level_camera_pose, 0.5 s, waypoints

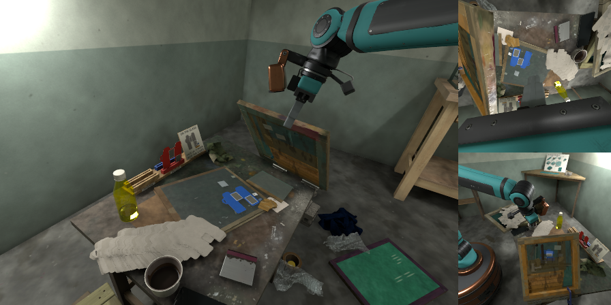R 173 227 545, -30 95 -8, -31 -18 -93, 0. Camera 569, 3 52 86, 100 -6 0
R543557386470595492469482407000

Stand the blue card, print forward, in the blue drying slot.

R522585389497600500423498436000
